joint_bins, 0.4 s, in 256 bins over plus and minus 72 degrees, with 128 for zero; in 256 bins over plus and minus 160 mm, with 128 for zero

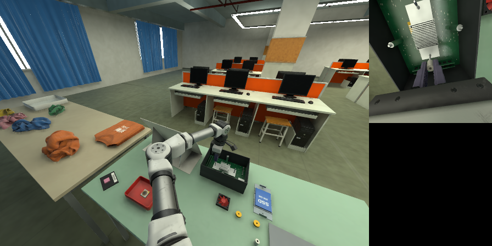R joints -32 90 91 81 90 89 60, 826 -90 96, 0 1 -100, -95 33 0, 14. Torso joints 651. Base. Camera 259 15 667, 85 14 -51, 16 -99 0

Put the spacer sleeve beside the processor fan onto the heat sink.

128 127 129 128 129 127 128 22 128 128 128 128
